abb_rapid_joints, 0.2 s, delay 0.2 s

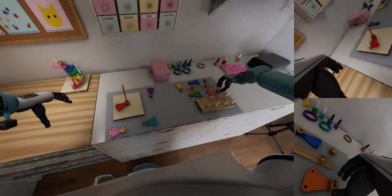R joints 41 78 -51 77 68 -39 25, 486 -600 51, 0 0 -100, 94 -34 0, 30, tips 15 24 124, 23 70 125, 6 69 125. L joints 66 84 -64 130 71 -55 25, 416 304 171, 0 0 -100, -91 42 0, 96, tips 15 12 123, 21 -106 124, 4 -106 125. Torso joints 339. Base. Head -12 52. Camera 131 -16 538, 60 -13 -79, -21 -98 0
T_ROB_R: MoveAbsJ [41.1,77.8,-50.8,76.5,68.1,-38.6,25.0], vmax, fine, tool0;
T_ROB_R: g_MoveTo 30.4;
T_ROB_R: Set_thumb [15.4,24.1,124.3];
T_ROB_R: Set_index [23.5,69.6,125.3];
T_ROB_R: Set_middle [6.1,69.5,125.5];
T_ROB_L: MoveAbsJ [66.3,84.3,-63.9,130.2,70.9,-55.2,25.2], vmax, fine, tool0;
T_ROB_L: g_MoveTo 96.0;
T_ROB_L: Set_thumb [15.2,12.0,123.1];
T_ROB_L: Set_index [21.2,-105.7,124.2];
T_ROB_L: Set_middle [4.1,-106.2,125.3];
Set_torso [339.1];
Set_base [0.0,0.0,0.0];
Set_head [-12.0,51.9];

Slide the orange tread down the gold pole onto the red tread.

T_ROB_R: MoveAbsJ [41.1,75.8,-53.1,73.7,67.7,-35.9,24.8], vmax, fine, tool0;
T_ROB_R: Set_thumb [15.6,23.9,124.3];
T_ROB_R: Set_index [23.4,69.6,125.3];
T_ROB_R: Set_middle [6.0,69.5,125.5];
T_ROB_L: MoveAbsJ [66.3,84.3,-63.9,130.2,70.8,-55.2,25.2], vmax, fine, tool0;
Set_base [0.1,0.1,0.0];
Set_head [-11.9,51.9];
